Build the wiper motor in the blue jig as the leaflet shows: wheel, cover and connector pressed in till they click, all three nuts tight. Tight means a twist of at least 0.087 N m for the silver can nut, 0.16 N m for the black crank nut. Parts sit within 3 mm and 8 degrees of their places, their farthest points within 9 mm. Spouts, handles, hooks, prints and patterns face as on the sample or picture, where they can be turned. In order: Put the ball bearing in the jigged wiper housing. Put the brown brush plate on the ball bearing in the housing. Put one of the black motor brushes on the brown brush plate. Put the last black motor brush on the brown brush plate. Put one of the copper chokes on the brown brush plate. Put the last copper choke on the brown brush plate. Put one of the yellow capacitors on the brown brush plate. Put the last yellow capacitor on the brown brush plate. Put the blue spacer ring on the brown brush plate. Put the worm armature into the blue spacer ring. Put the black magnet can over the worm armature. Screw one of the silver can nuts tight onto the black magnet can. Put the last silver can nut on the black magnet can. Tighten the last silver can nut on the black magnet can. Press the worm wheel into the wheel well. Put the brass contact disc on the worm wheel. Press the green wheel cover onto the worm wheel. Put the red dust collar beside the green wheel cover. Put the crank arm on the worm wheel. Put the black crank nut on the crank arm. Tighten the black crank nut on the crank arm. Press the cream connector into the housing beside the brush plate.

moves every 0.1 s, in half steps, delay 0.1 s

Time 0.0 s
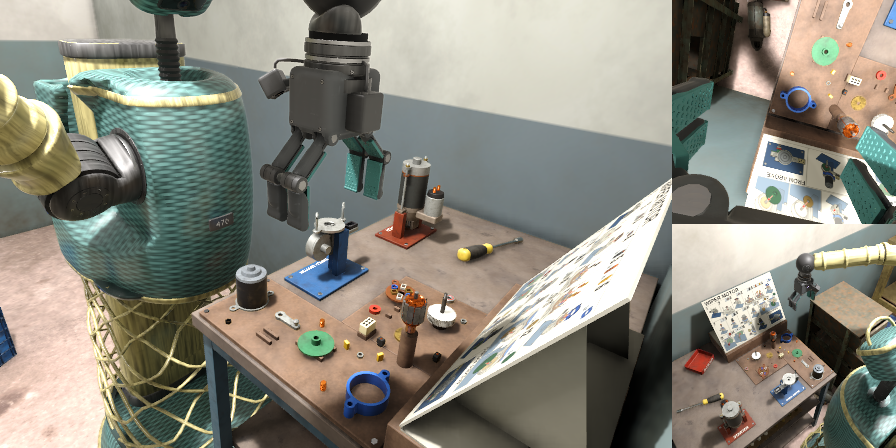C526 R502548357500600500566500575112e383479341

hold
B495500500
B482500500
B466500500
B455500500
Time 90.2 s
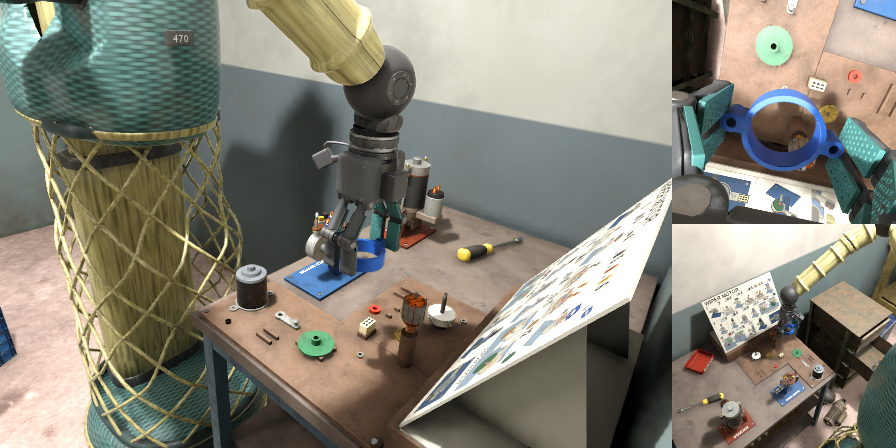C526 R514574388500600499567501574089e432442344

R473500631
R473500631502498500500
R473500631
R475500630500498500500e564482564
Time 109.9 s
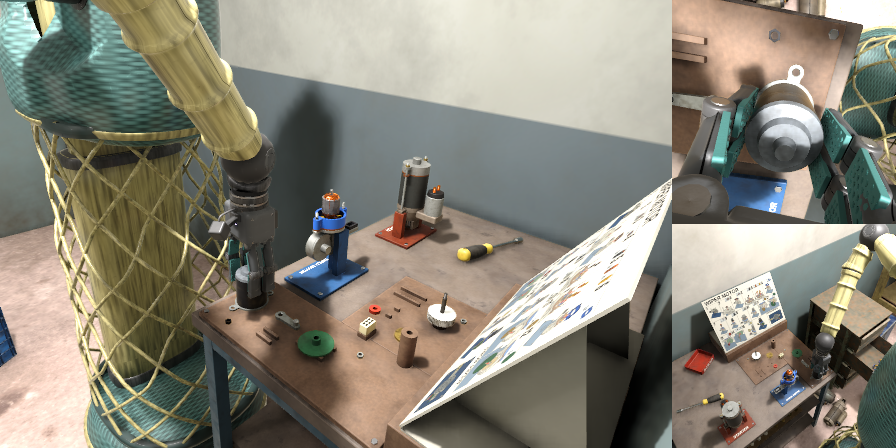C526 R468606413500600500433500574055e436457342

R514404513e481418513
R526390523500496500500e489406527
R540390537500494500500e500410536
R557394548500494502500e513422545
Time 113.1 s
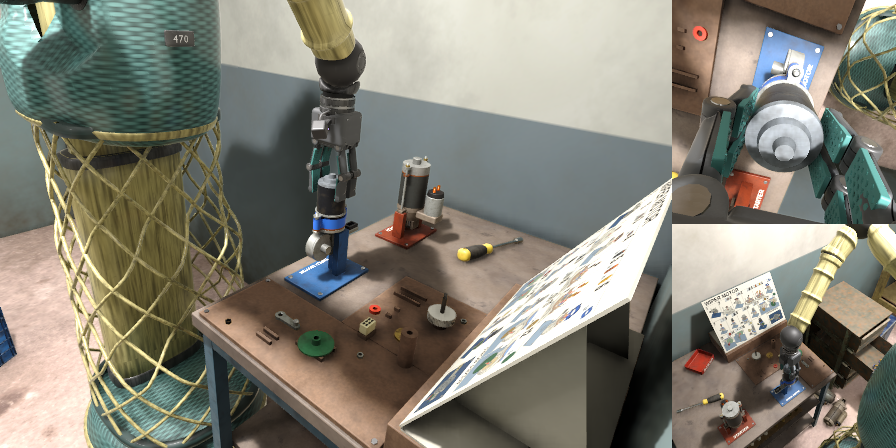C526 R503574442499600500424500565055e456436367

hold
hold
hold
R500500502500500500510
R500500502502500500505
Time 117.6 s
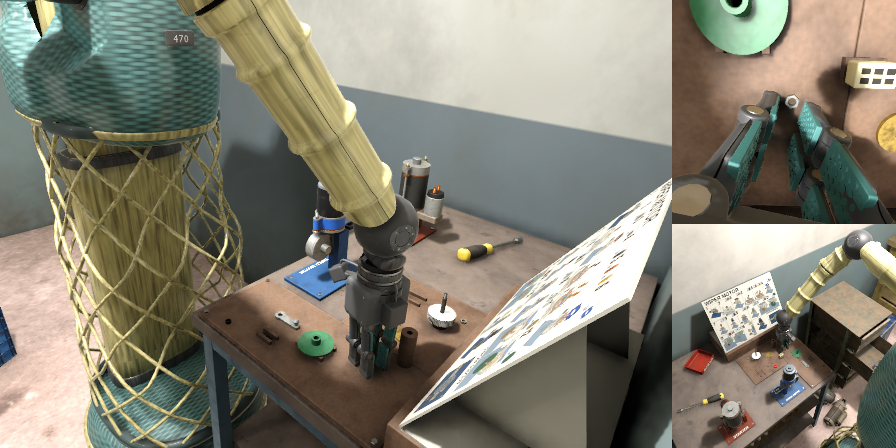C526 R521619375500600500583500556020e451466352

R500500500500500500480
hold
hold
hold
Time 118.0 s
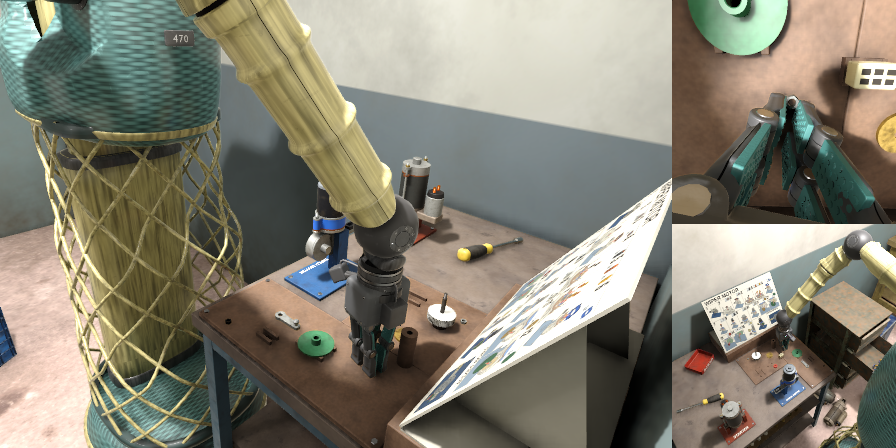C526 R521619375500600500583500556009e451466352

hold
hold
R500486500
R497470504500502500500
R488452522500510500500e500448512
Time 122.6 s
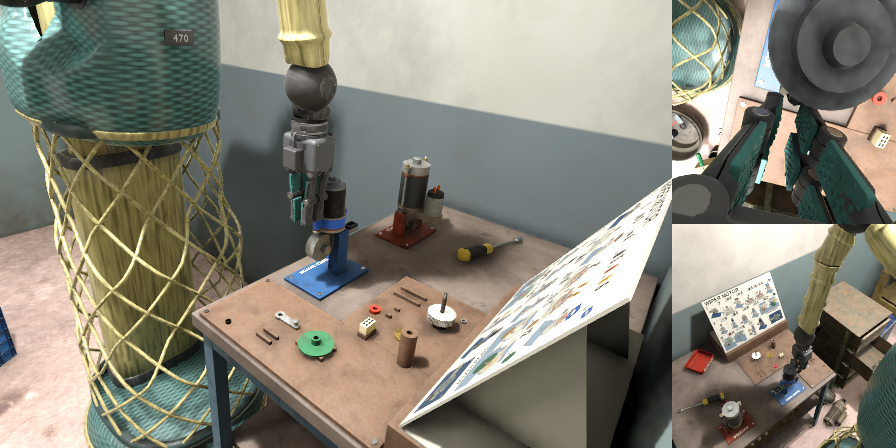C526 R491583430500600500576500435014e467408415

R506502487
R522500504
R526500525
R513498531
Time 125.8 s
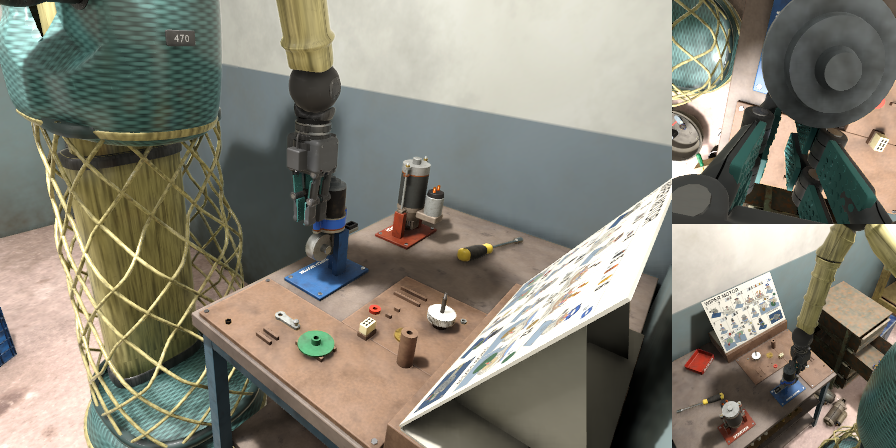C526 R492583430500600500575500434015e464412401

R501498484
R521500506
R528502525
R511500528
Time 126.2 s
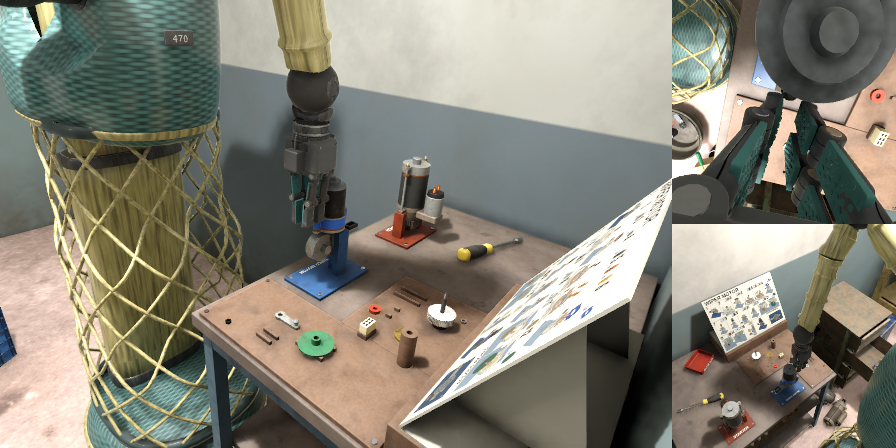C526 R493583430499600500576501435015e463414398

R497500518
R479500494
R472500477e493486505
R480500474
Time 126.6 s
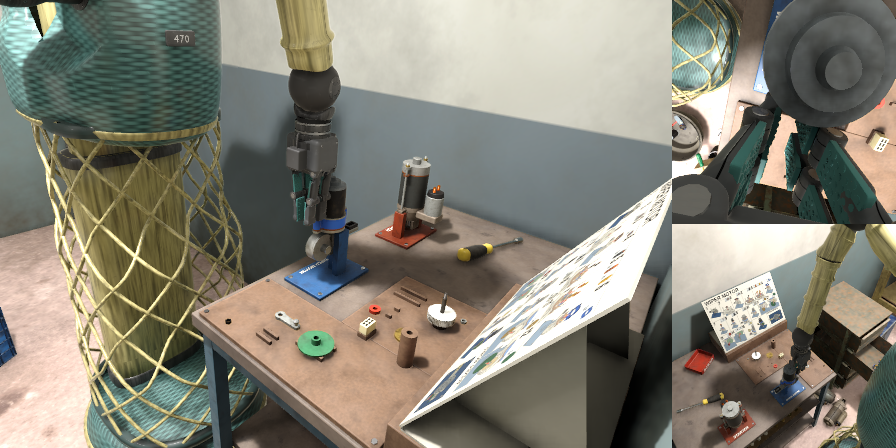C526 R492583430500600500575500434015e463412401

R501498484
R521500506
R528502525
R513500529
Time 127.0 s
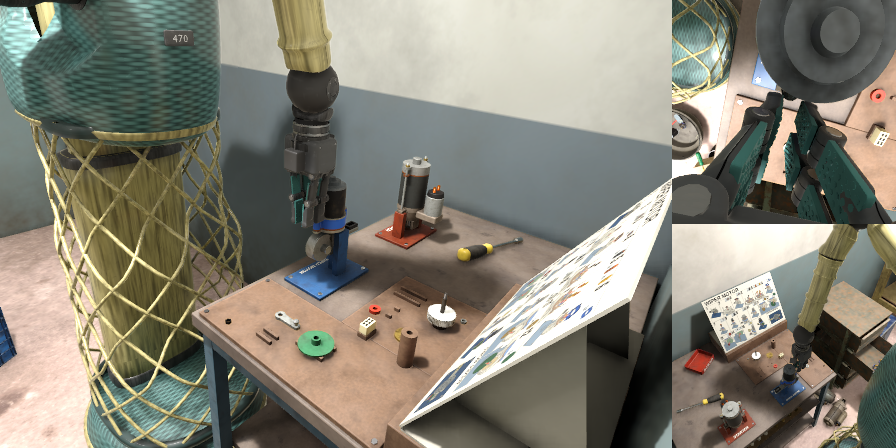C526 R494583431499600500576500435015e463414398

R497498518
R479500494
R470500474e493486505
R480500474
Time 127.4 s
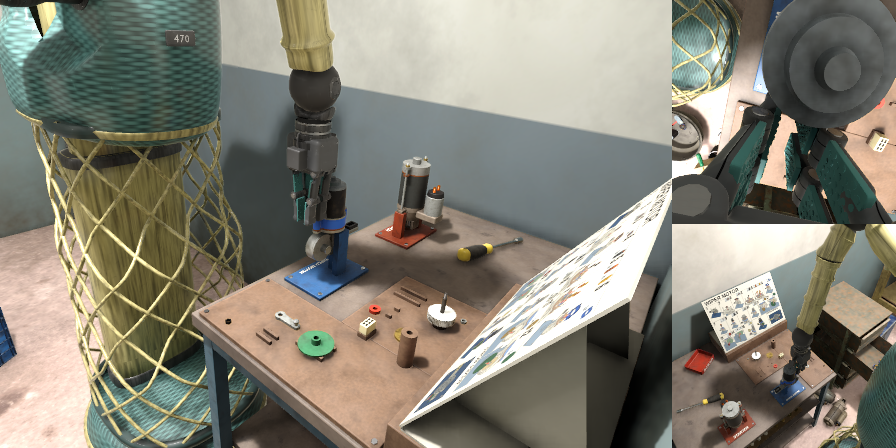C526 R492583430500600500575500434015e463412401

R503500484
R521500506
R528500525
R511500528
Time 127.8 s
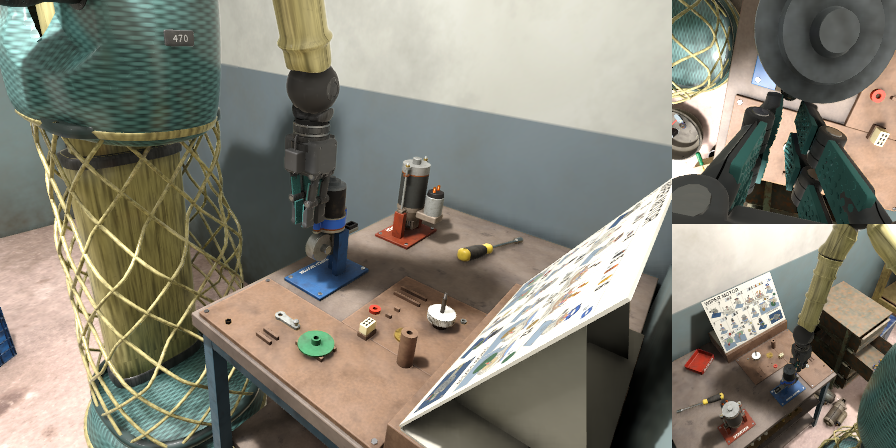C526 R494583430499600500576501435015e463414398

R497500518
R479500494
R472500477e491486505
R482498475e490494488
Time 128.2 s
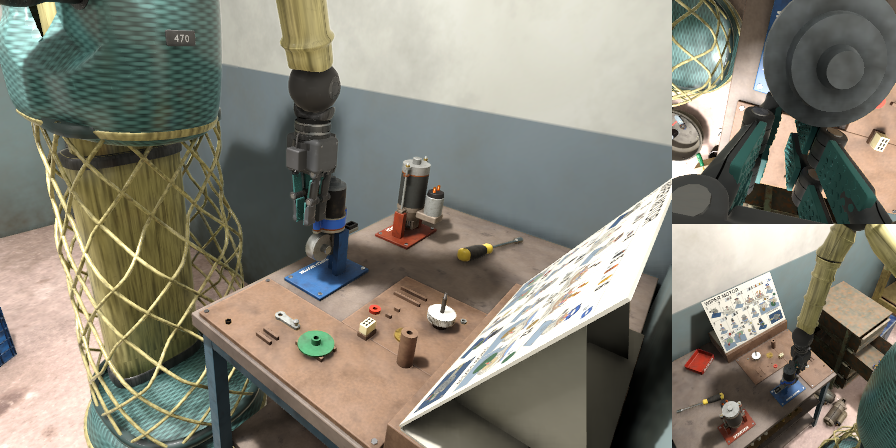C526 R492583430500600500575500434015e464412401

R501498484
R521500506
R528502525
R511500528
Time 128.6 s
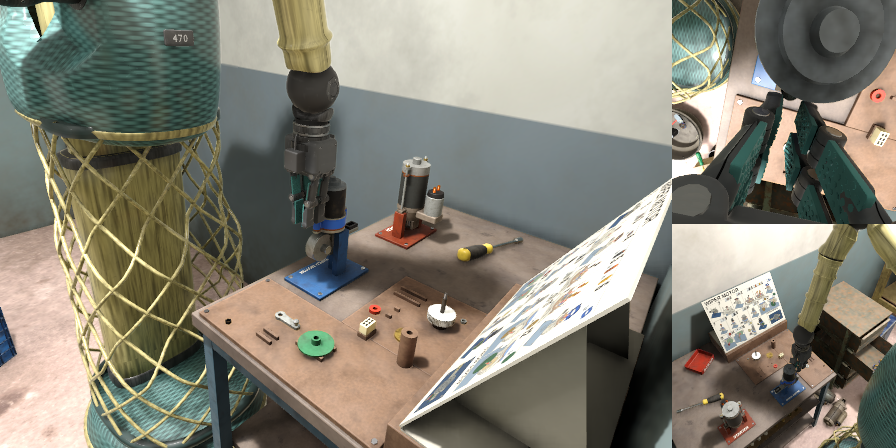C526 R494583430499600500576501435015e463414398

R497500518
R479500494
R472500475
R480498474
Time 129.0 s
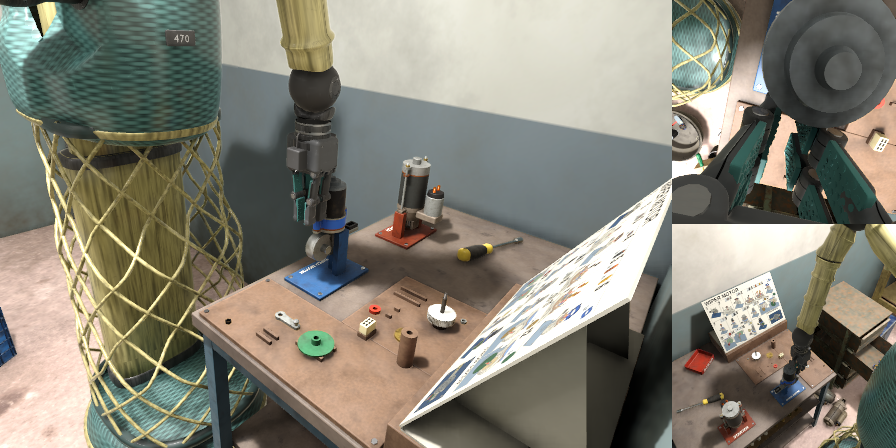C526 R492583430500600500575500434015e463412401

R501498484e492504478
R521500508e502510490
R528502527e510512504
R513500529e511504518
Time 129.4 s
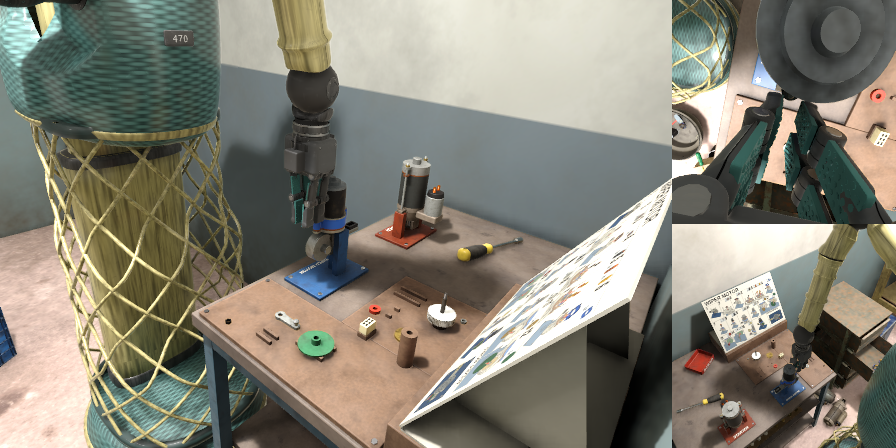C526 R494583431499600500576500435015e463414398

R497500516
R479500492
R470500476
R482500475
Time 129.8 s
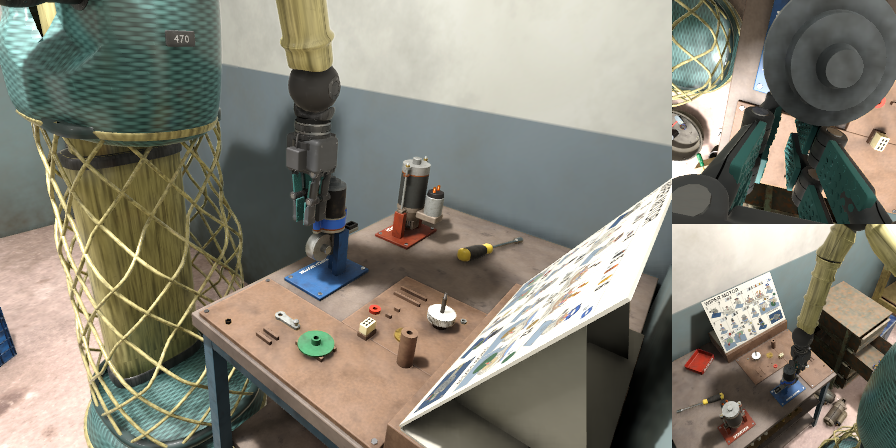C526 R492583430500600500576500434015e463412401

R499500482
R508500489
R505500497
hold
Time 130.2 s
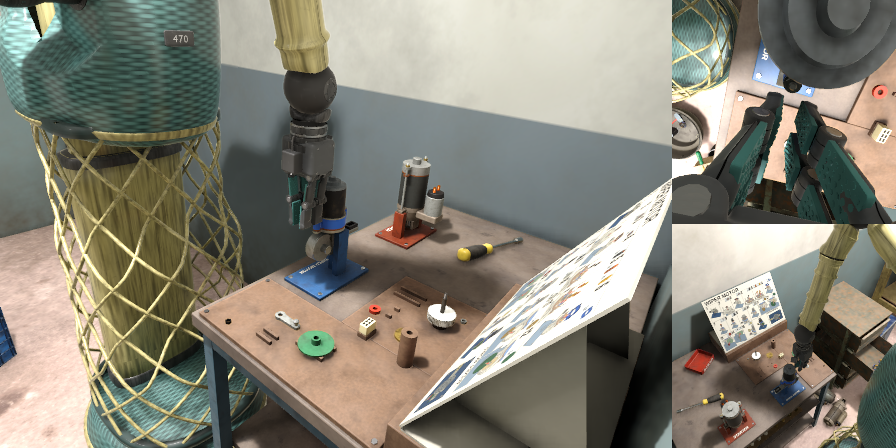C526 R492583427500600500576500435014e462413397

hold
R513498517
R523500528e513506517
R513502529
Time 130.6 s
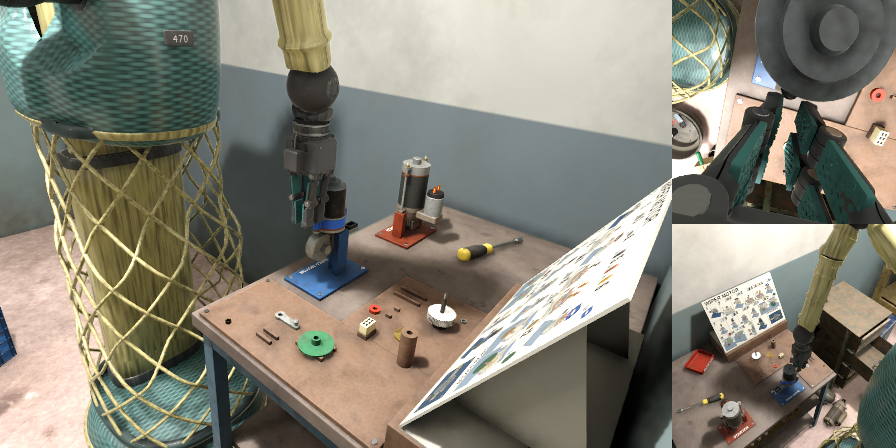C526 R493583430499600500576500435015e463414398

R497500520
R478500496
R472498475
R482498475
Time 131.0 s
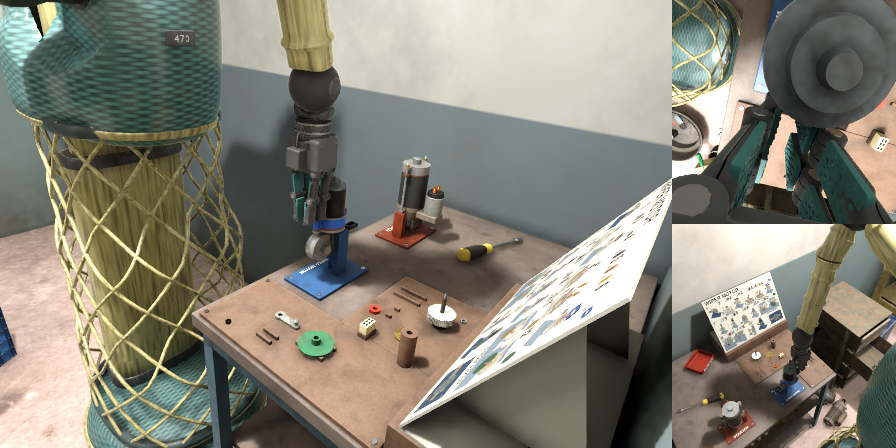C526 R492583430500600500576500434015e464412401

R501500484
R521502506
R528502525
R511500528
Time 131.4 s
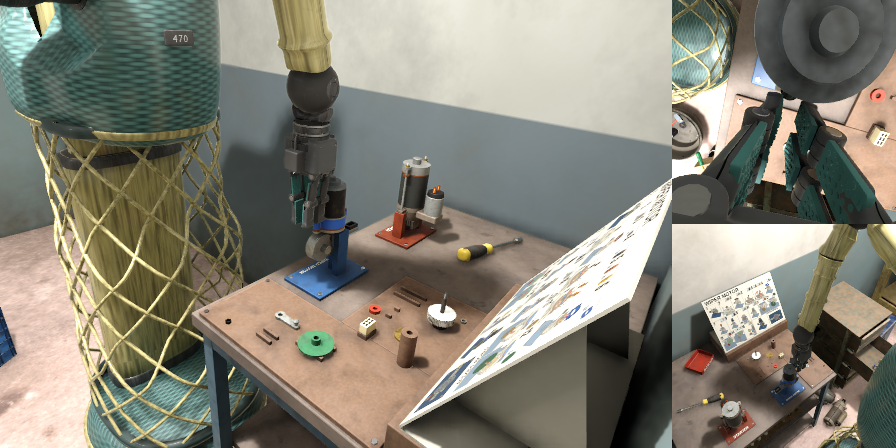C526 R494583431499600500576500435015e463414397

R503498527e511492532
R486500502e502486525
R478500484
R486500477
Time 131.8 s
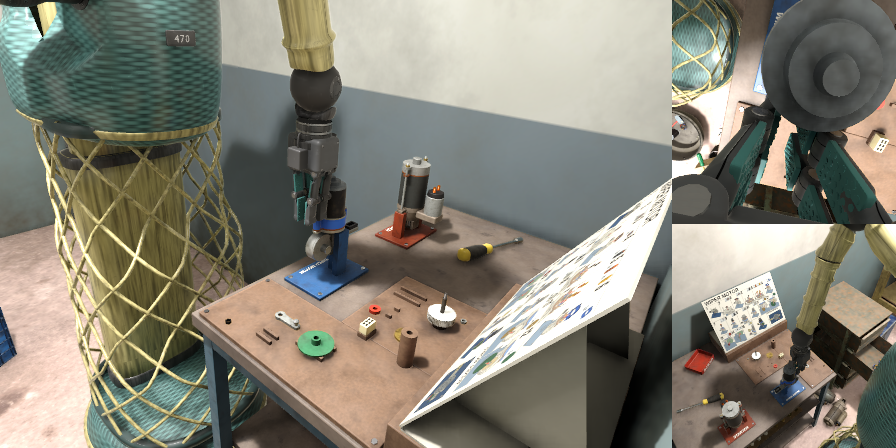C526 R492583431500600499576500434015e464412402

R501498484
R516500501
R519500518
R510500524
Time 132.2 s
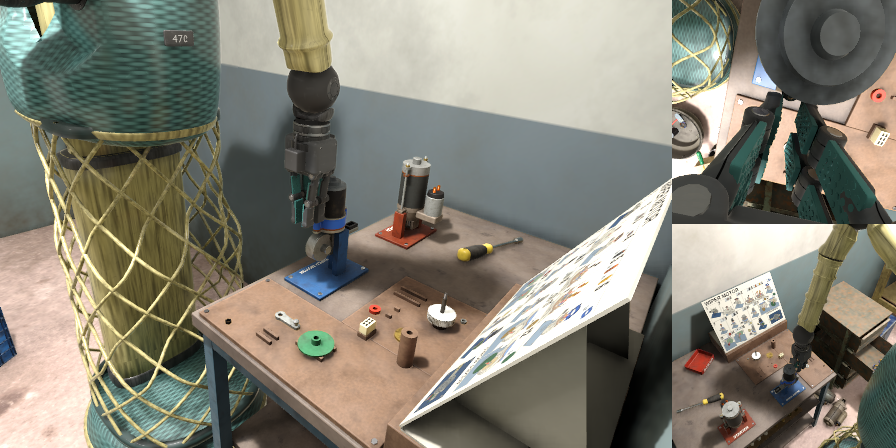C526 R493583429499600499576500435015e463413398

R502500525
R486500502
R480500484
R487500480
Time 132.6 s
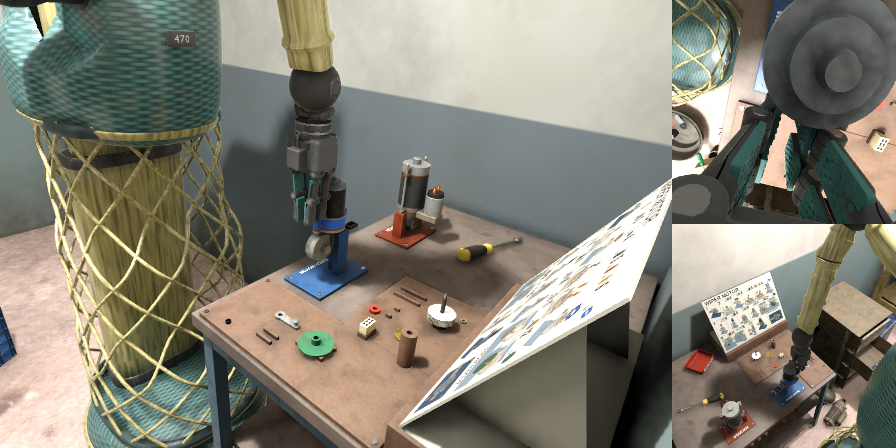C526 R492583431500600499576500434015e464412401

R501500484
R516498503e500508488
R521500518e507506505
R510500526
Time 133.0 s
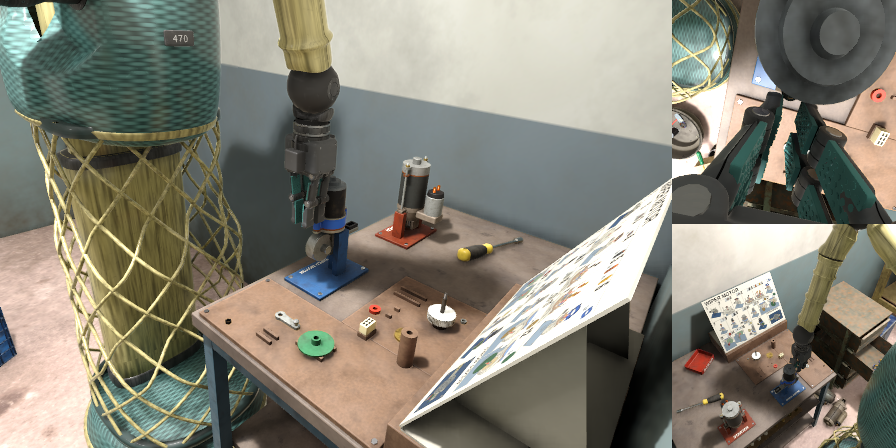C526 R493583429499600499576500435015e463413398

R506500525502494498500
R502500502500466498500
R505500485502440498500e485516447
R501500484502454500500e486516451
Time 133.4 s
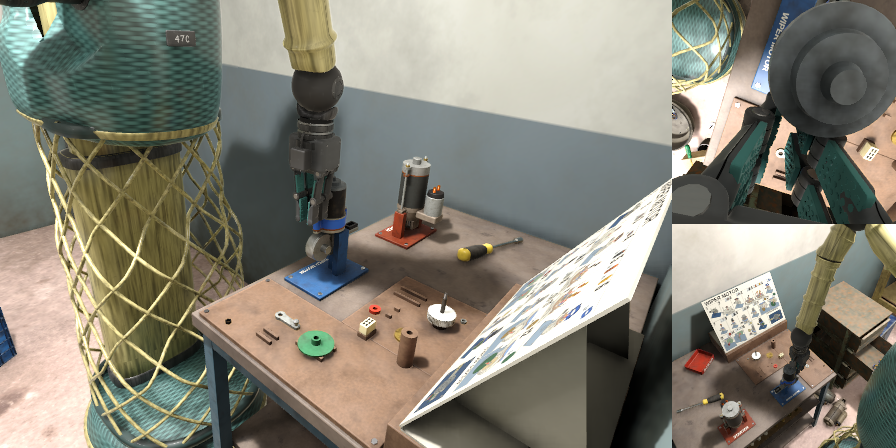C526 R494583430500600500591500458014e462415395

R499500492500482500486e494508479
Re498500498
hold
hold
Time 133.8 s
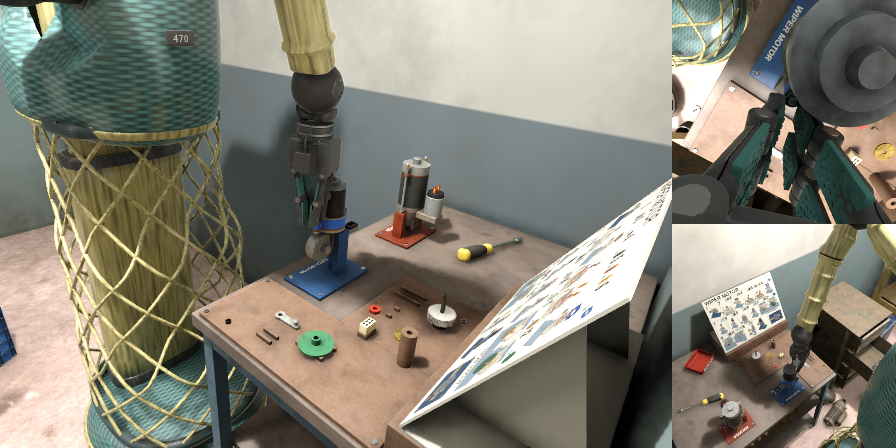C526 R494583429500600499592500461010e462416392

R499498504502504500500
R497498508502522500500
R494498509500542500500
R492498511500552500500e512480549
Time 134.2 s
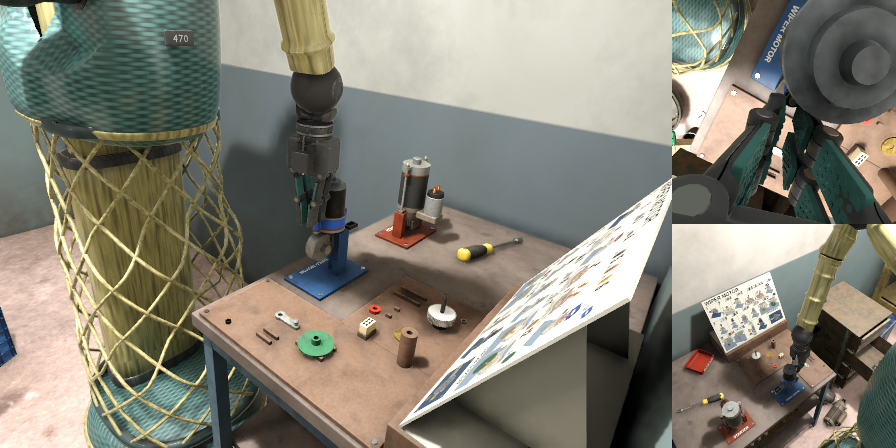C526 R493583430499600499585500447010e463415395

R494498511502550498500
R497498508502532498500
hold
R501498504
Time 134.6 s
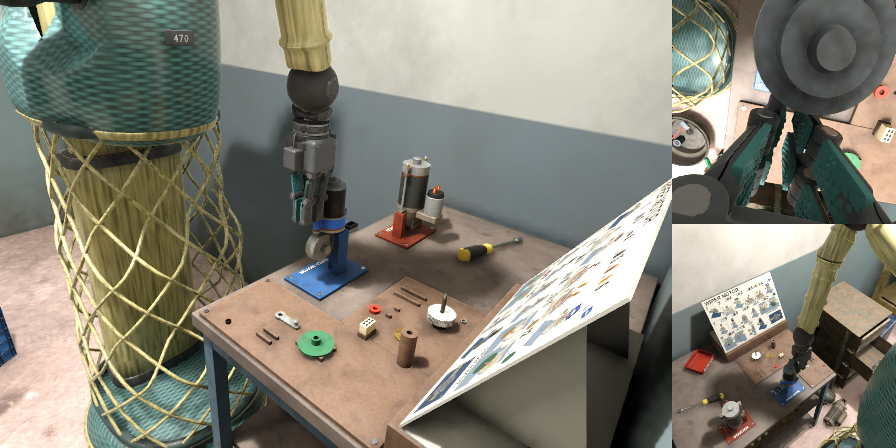C526 R492583431500600499570500429009e464412402

hold
R501498504500502500500
R501498506502510500500
R499498506502518500500
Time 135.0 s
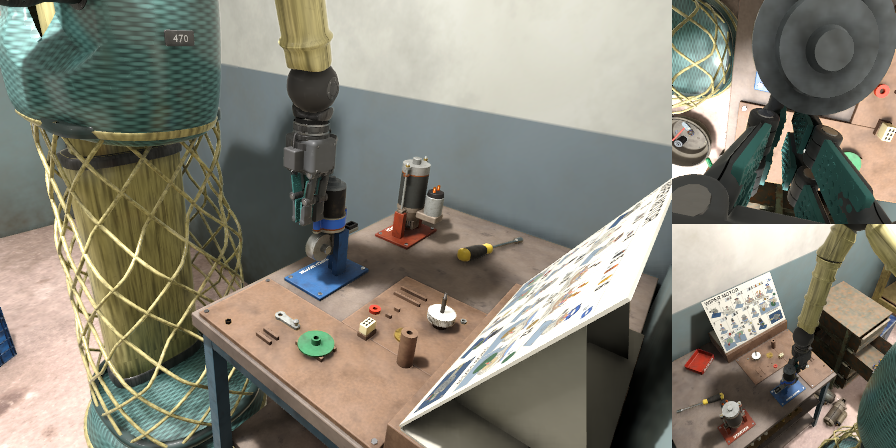C526 R492583431499600500567500426009e464412402

R499498506502514498500
hold
R501498504500504500500
hold
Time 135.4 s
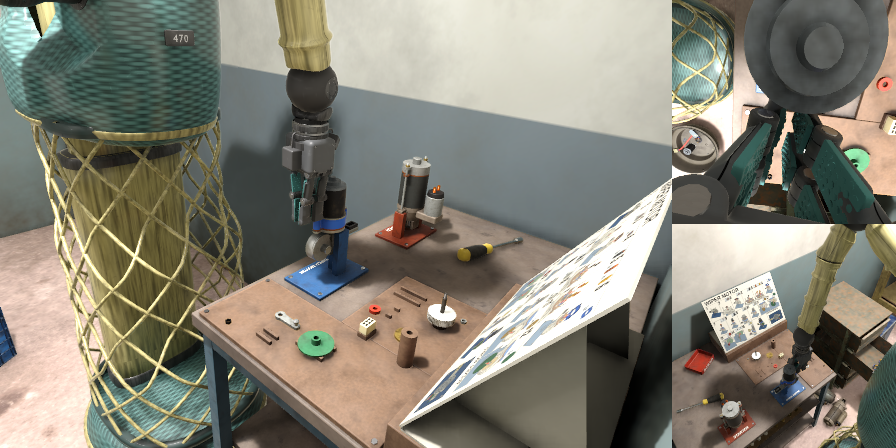C526 R492583431499600499563500423009e465411404

hold
hold
R500500502502500498510
R500500502502500498507
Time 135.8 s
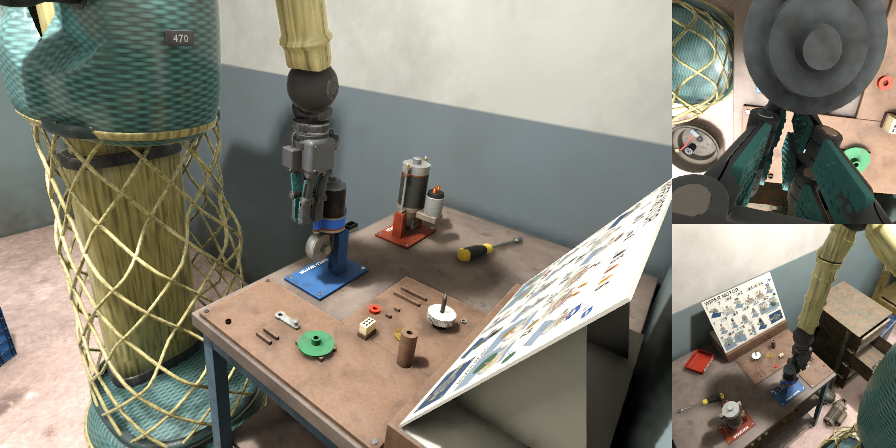C526 R492583431500600500563500423013e465411404

hold
hold
R500496500
R500482500
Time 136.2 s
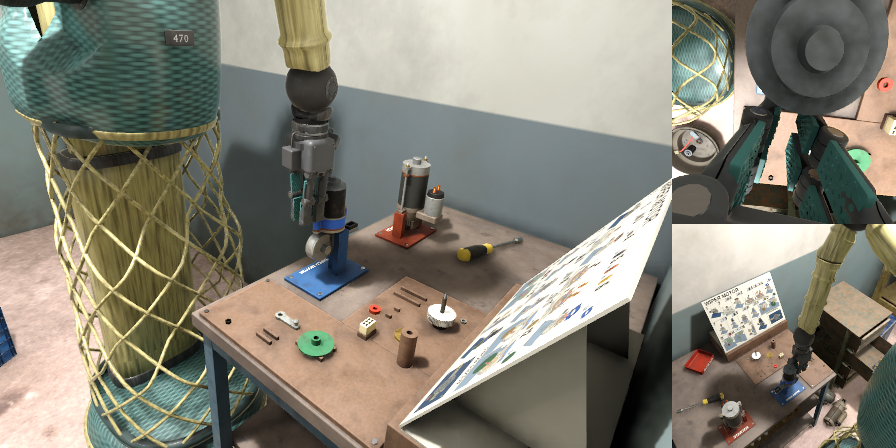C526 R492583431500600500563500423016e464411404

R500462500
R500432498e448462459
R507410497e430454445
R534408490e431470429
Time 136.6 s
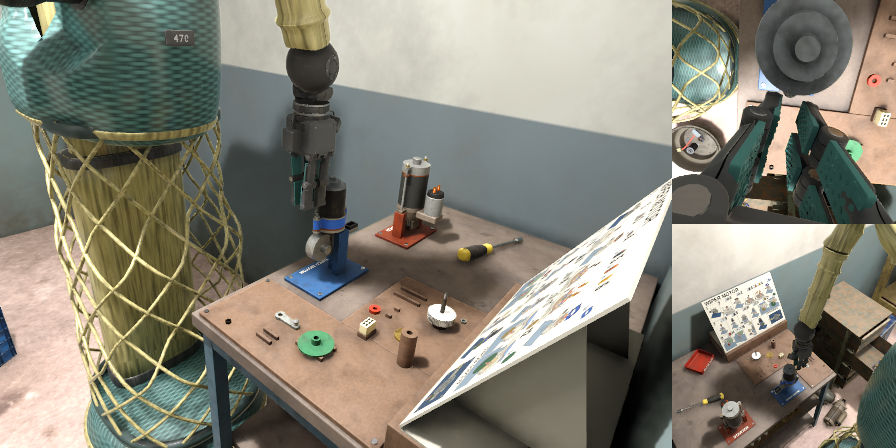C526 R493570431500600500563500423016e454403396

R566426481500500502528e452500429
R598472472500498502500e494538442
R619518468e532570457
R626542465500498500500e550586470
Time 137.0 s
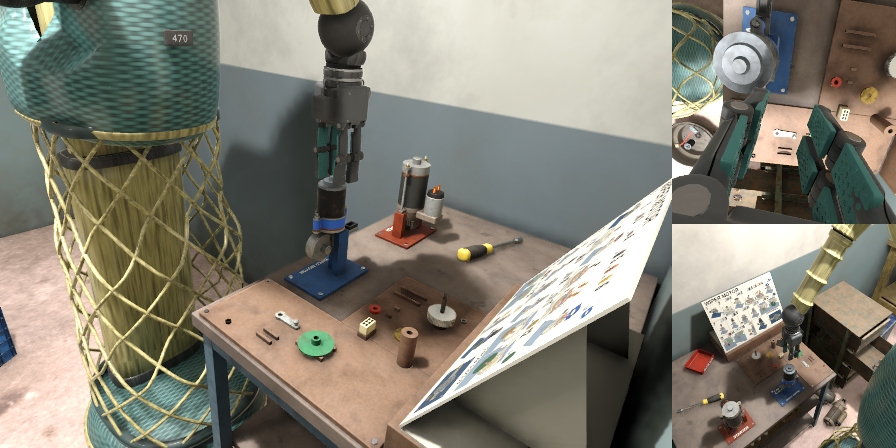C526 R511562425499600500564500423044e451410383

R626548465e554590479
R624548465500498498500e555592487
R624550465
R624552465498498498500
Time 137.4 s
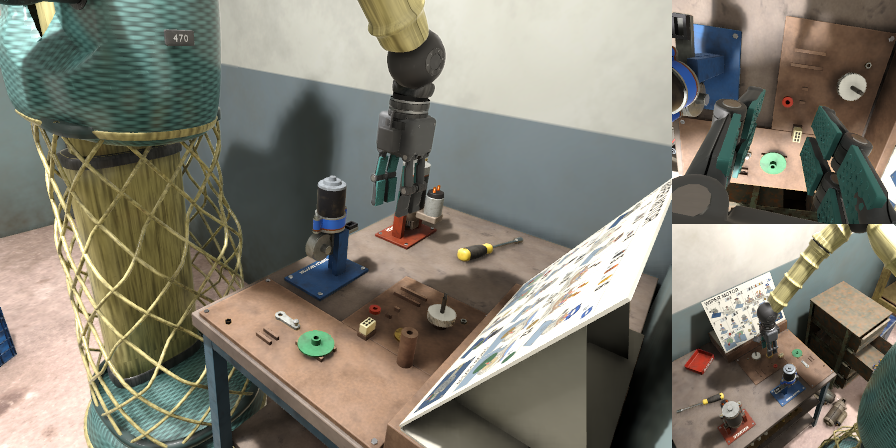C526 R538572417499600501565501424044e462430379

R624552465498496498500
R617556468e552602515
R605566469e551604523
R583580478e545604524
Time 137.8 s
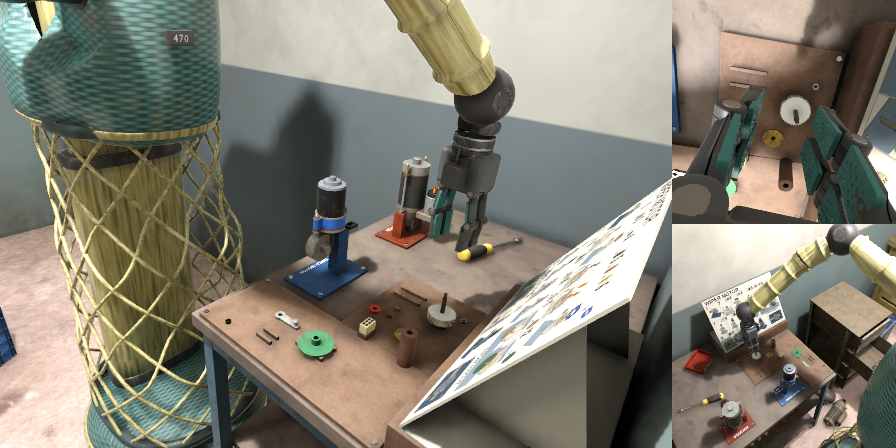C526 R562584410499600500566501425044e472452381

R557592486498498498500e537600523
R532596491e525586519
R515592496e518574515
R506572501e514554515
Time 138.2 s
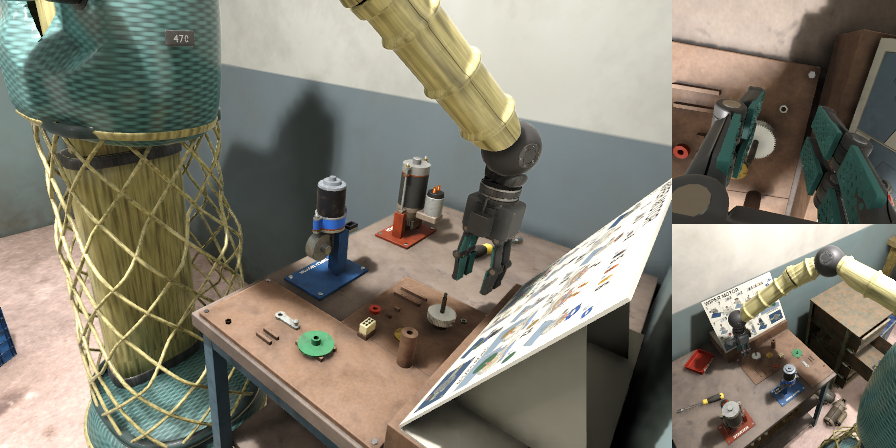C526 R570603407499600500567501426044e478472384

R502550502
R500526502
hold
hold
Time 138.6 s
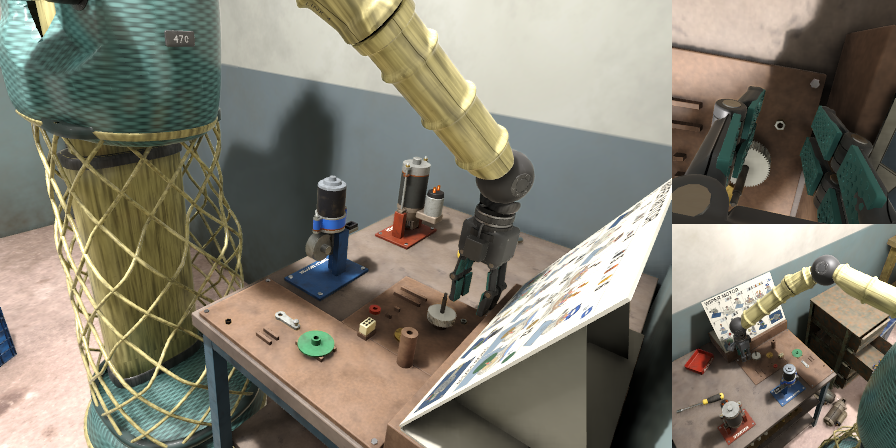C526 R571610407499600500567500426044e480477386

hold
R500500500500500500476
hold
hold
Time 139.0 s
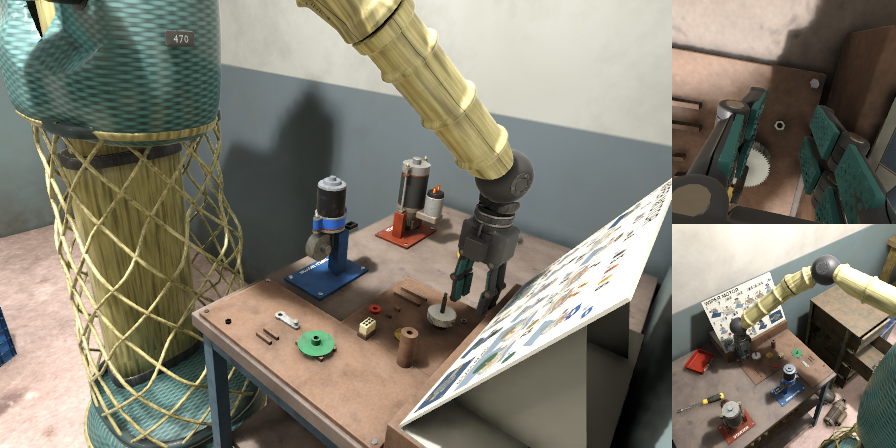C526 R571610407499600500567500426022e480477386

hold
R500500502500502500500
R503510505500506500500
R507522505500508500500
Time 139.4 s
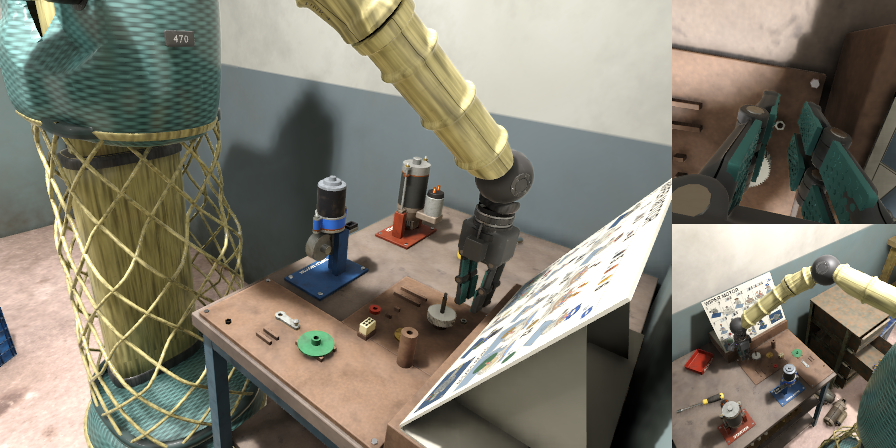C526 R571611408500600500565500424020e480477386

R506536503500506500500
R502542500
R500532500
R500516502
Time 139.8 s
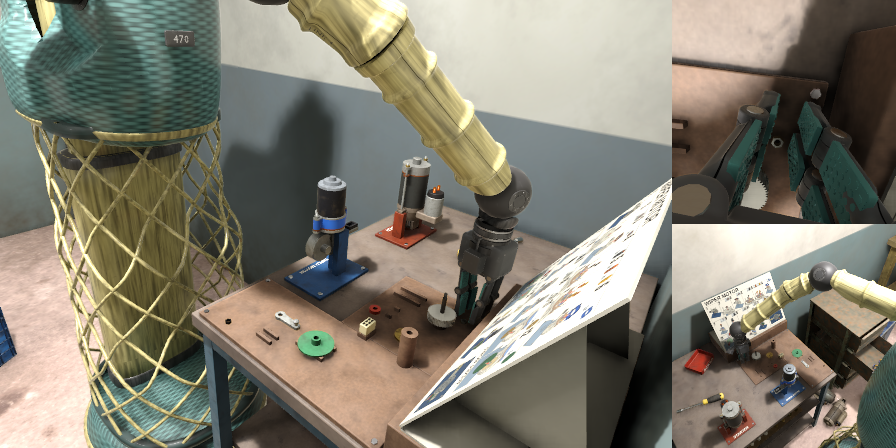C526 R572619408499600500563500423020e481484388

R500504500
hold
R500500500500500500480
hold
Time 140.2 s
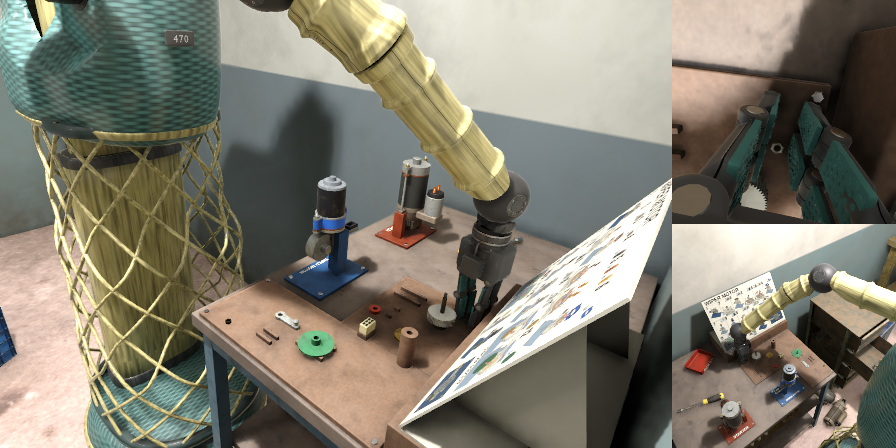C526 R572619408500600500563500423016e481485388

hold
hold
hold
hold
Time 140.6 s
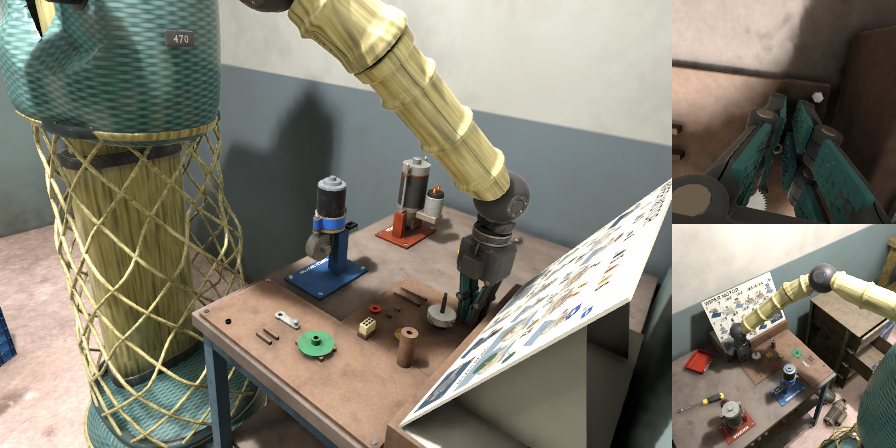C526 R572619408500600500563500423009e481485388

R500484500
R497466504
R486436512500496500500
R469418525500492500500e490410490
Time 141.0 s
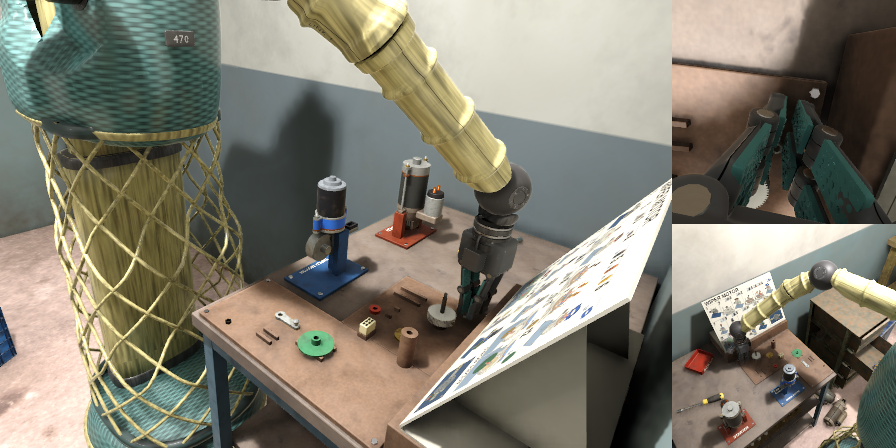C526 R570609410500600500565500424009e480478386

R446416541500486500500
R422428562500482502500
R410436572500478502500
R408438573502478502500e479404506
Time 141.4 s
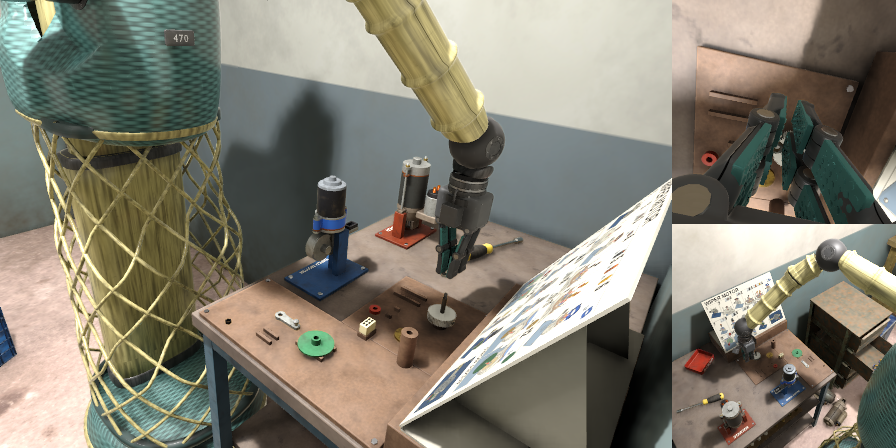C526 R554594423501600499575499434009e476455385

R408440573502478502500e478408512
R408440573502476502500e477414516
R406440575502476502500
R408440575502476502500
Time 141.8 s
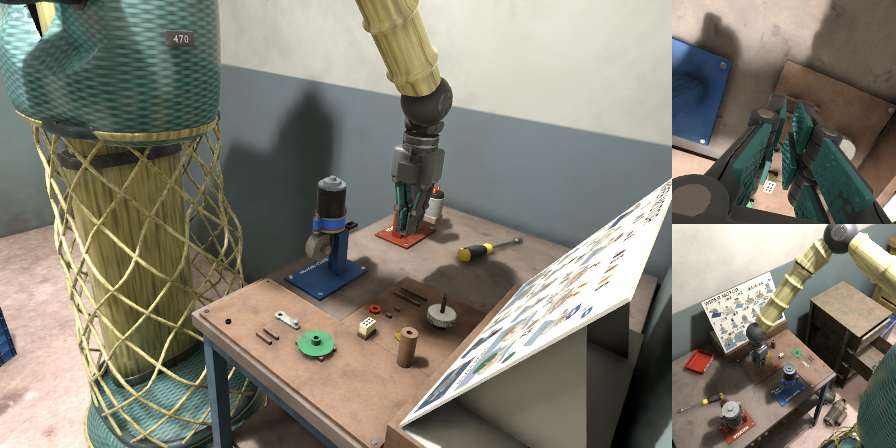C526 R537583437501600500584499445009e471435390

R408442573502476502500e477426525
R408446571500478502500
R416468565500480502500
R428498552502482502500
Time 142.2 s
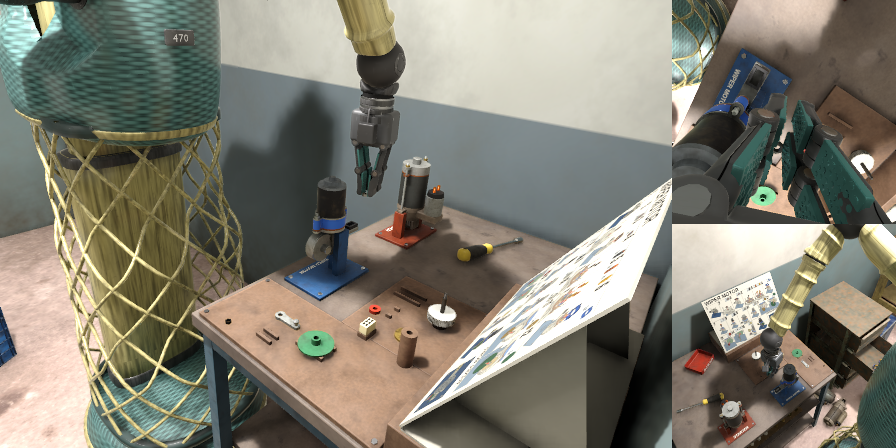C526 R518572451501600499592499460009e467420397

R456520529502490502500
R482530509
R496522501
hold
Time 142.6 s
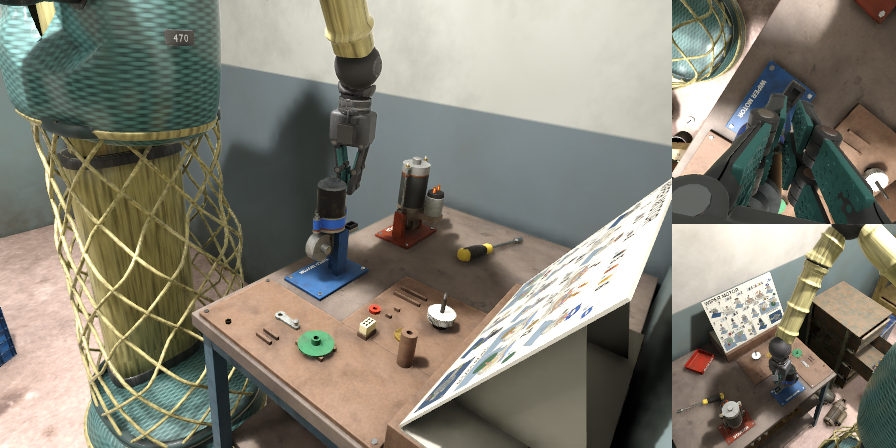C526 R512577455500600500593500464009e469422399

hold
hold
R500508500500498500500e505502509
R500518500
